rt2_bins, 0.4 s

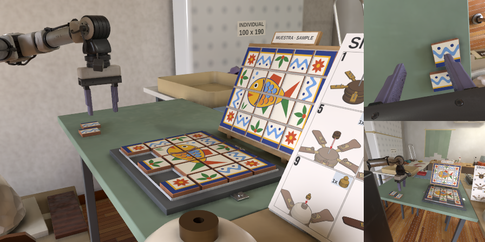R 581 -39 70, -1 0 -100, -98 20 1, 60. Base. Camera 181 -928 285, 59 77 -26, 79 -62 -4

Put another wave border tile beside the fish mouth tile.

0 123 181 116 128 127 128 116 128 128 128
